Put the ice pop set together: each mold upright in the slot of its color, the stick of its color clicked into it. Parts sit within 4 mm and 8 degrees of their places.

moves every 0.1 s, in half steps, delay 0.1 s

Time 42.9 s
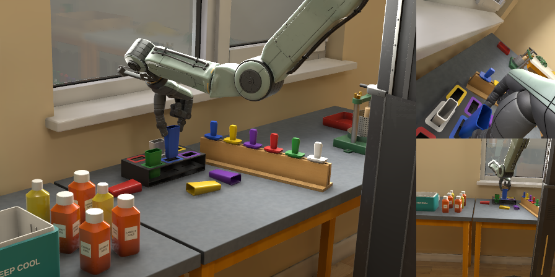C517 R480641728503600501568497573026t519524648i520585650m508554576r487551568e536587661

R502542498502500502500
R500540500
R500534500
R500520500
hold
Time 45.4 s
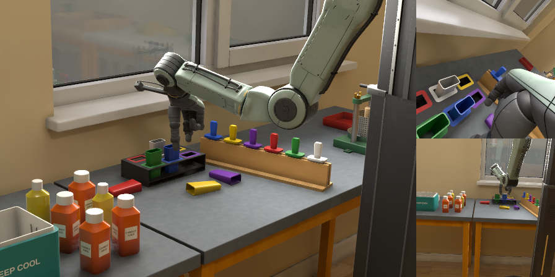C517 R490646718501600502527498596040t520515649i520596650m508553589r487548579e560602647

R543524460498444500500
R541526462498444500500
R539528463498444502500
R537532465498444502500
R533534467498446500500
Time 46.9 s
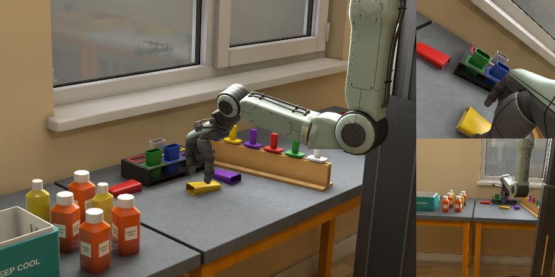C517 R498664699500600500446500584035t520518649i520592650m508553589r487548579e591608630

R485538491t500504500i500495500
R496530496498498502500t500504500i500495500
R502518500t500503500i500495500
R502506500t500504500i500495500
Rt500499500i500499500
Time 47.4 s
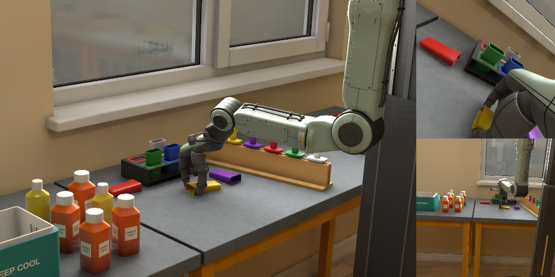C517 R496671698500600500446500584027t519523649i520586650m508553589r487548579e590608631

Rt500501500i500499500m500500499r500500499
R500496500m500500498
R502480502t500503500i499497500r500500498
R506458503
R510436505
R513424509i500497499m500500499
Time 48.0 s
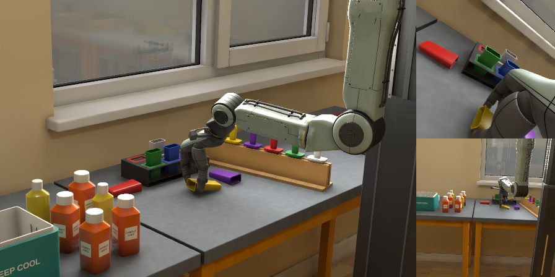C517 R497664698500600500446500584027t519523649i519586651m508553587r487548578e591608630

R515428511
R515440511
R509466507
hold
hold
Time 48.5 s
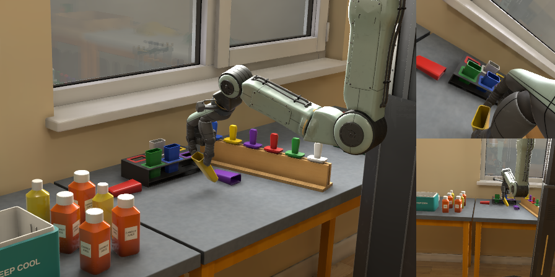C517 R501649701499600500446500584027t519523649i519586650m508553587r487548577e591608630

hold
R499476506496514504500t500504499i501496499
R497450516495530510500t500508499i501493499m500500498r500501498
R493438533493540517500t500509499i501492499m500500496r500500496
R486438547494546521500
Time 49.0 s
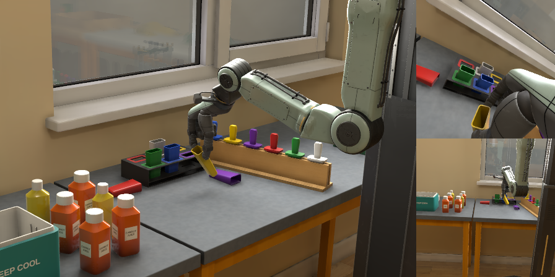C517 R500642703494600497459500591026t519523649i520585650m508553585r487549576e588608633

R479444560494548521500m500500496r500500497
R476450568496550522500m500500496r500501497
R474460572500550522500r500501497
R472468575502548522500m500500497r500501497
R471478579504550522500m500500497r500501497
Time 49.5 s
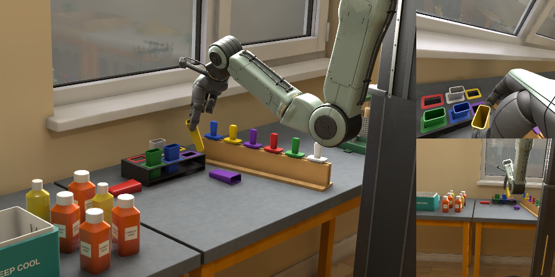C517 R493628722471596502506499600026t519524649i520585650m508553579r487549571e575606643

R471488579508550521500
R471500579510550521500m500501498r500501498
R468512577512550521500
R471528565514546519500
R476542550513542517500
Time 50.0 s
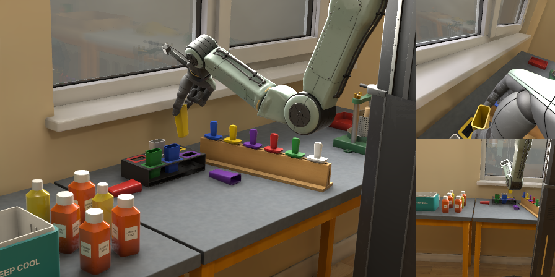C517 R484628745459587527552498586026t519524649i520585650m508554576r487551568e561601652

R486550529511532511500
R495546510507520507500
R498528500504510504500
R500510498
hold
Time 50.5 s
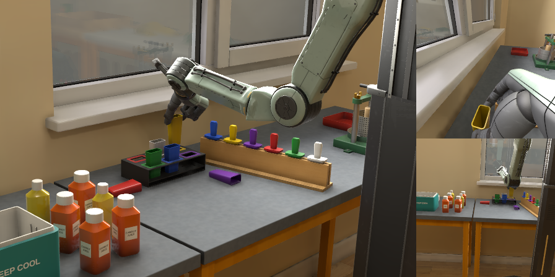C517 R481637751459581542569498572027t519524649i520585650m508554576r487551567e557599654

hold
hold
R500514498500500502500
R502530498500502504500
R502540498
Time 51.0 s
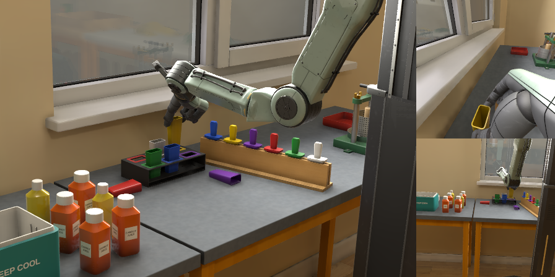C517 R482641751458581542570498572027t519524649i520585650m508554576r487551567e557600654

R500542500
R500542500
R500536500
R500520500
hold
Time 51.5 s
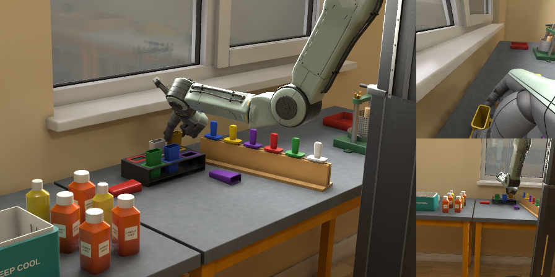C517 R482651751458580542570499572027t519524649i520585650m508554576r487551567e557600654

hold
R502502500t501506499i501494499r500501500
R500506500t500502500i500498500r500501500
R500506500t500499500i500501500r500499500
R500504500r500499500
Rt500499500i500501500
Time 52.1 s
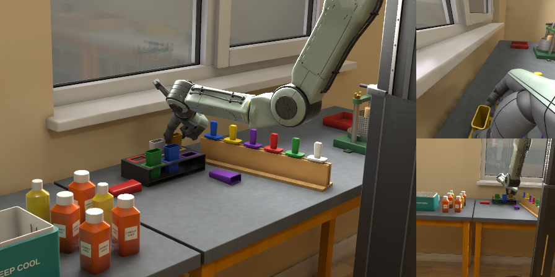C517 R482652751458580542570499572028t519523649i519587650m508554576r487551567e557600654

Rt500499500i500501500
Rt500497500i500503500
R500494498t500494500i500507500m500499504r500499503
R500480498t500492500i500509500m500500507r500499506
R504468498t501494500m500500507r500498509
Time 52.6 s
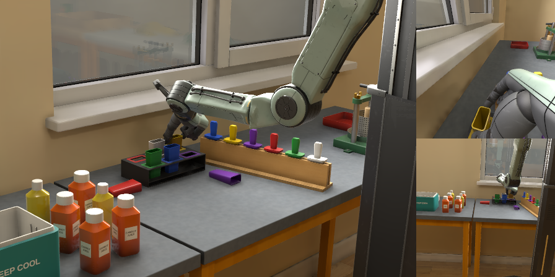C517 R482651751458580542570499572035t519519649i519592650m508553578r487550569e557600654

R523468484i500503500m500500507r500499507
R545476468502500502500t501500500m500499506r500499506
R566492454504498504500t500501500m500499505
R580508447504498504500
R583518443502500504500
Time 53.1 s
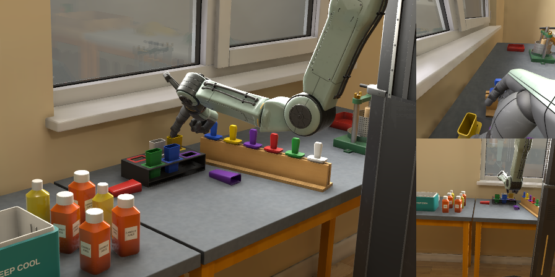C517 R493645743457579543569499572041t520515649i519597650m508552588r487548579e572605643

R582522445503500506500m500500501
R580528445
R580532445502498504500
R576534447504498504500
R570538452504500504500
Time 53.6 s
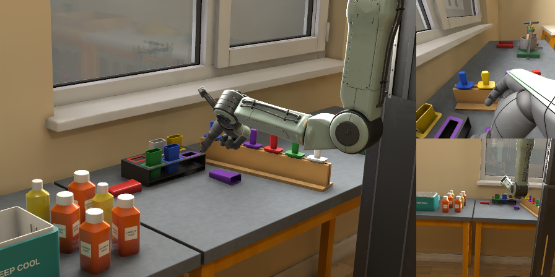C517 R515652727453576544568500573040t519515649i519597650m508552590r487548579e596607627

R553540463502500504500
R534538477
R517524488
R506508496500500500500
hold
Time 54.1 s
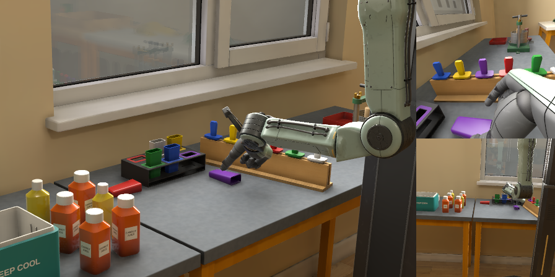C517 R526661720451574546568500573040t519515649i519597650m508552590r487548579e605606621

hold
R498526500t500503500i500496500
R498550500t500505500i500495500
R498548500i500495500
R500536500t500504500i500494500
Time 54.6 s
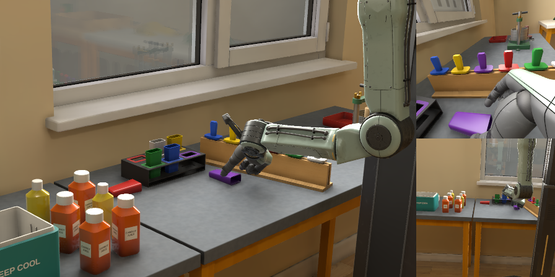C517 R525668720451574546568500573035t520518649i519593650m508552590r487548579e603606622

R502520500t500504500i500494500
Rt500504500i500494500
Rt500504500i500494500
R500500500t500505500i501493500
R498496500t500501499i500497499m500500499
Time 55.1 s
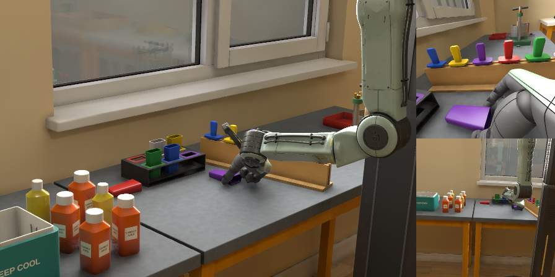C517 R525671720451574546568500573027t519523649i519586651m508552590r487548579e603607622

R498480502m500500498r500500499
R496458504r500500498
R493438507i500499500m500500498
R489426509
R485428513
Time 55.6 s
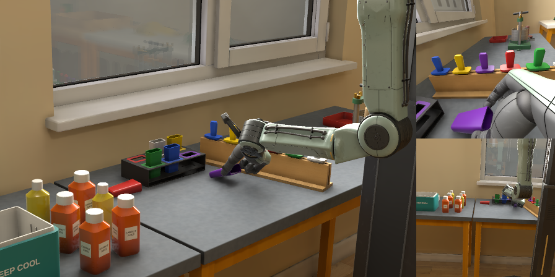C517 R524660721451574546568500573028t519522648i520585650m508552587r487548578e603606622

R485440513
R491466509
hold
hold
hold
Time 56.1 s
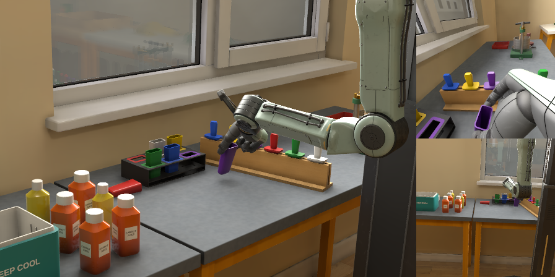C517 R522650723451575545568500573028t519522648i519585650m508552587r487548577e602607623

R485478507498500498500t501506500i501495499m500500499r500501499
R467456519496502494500t501508499i501492498m500500496r500500497
R448452531493504491500t501508499r500500496
R435456538491504489500t501508499i501492499m500500496r500500497
R429460542491504489500m500500496r500500497
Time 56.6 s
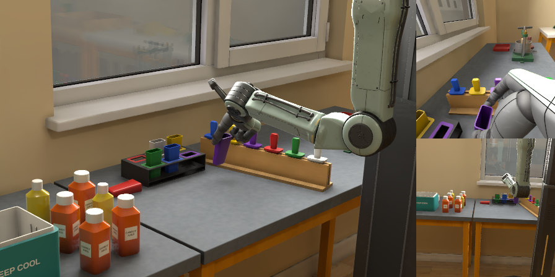C517 R514642728456578543569499572026t520523648i520584650m508552583r487548574e588608632

R427466542491504489500r500501497
R429474542491504489500m500500496r500501497
R433484540493502491500r500501497
R450502530495502492500
R471516517496502496500m500501498r500501498
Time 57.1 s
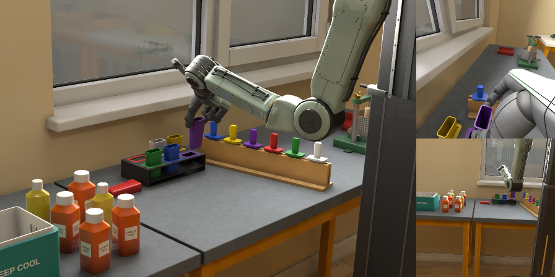C517 R495635740465586538572498570026t520523648i520584650m508552578r487550570e565603648

R487514507
hold
Rm500501499r500501499
hold
R500502500500500498500
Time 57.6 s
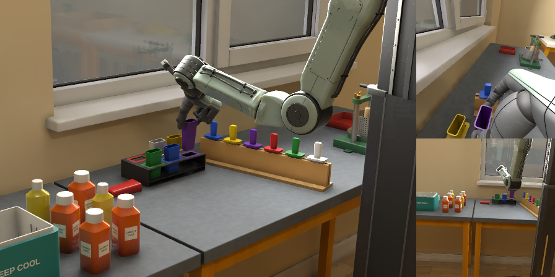C517 R492637741466587537572498569027t520523648i520584650m508554576r487551568e563602649

R500514500498498496500
R502526500496498496500
R502536500
R500542500498500498500
R500542498
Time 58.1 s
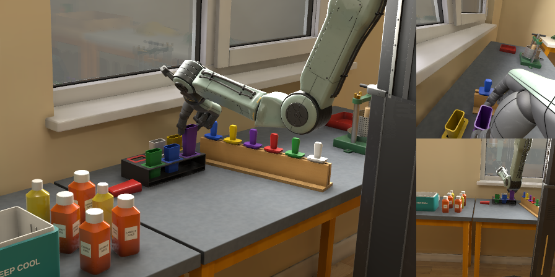C517 R493644741468588535572498570027t520523648i520584650m508554575r487551567e563602649

R500534500
R502520500
hold
hold
hold
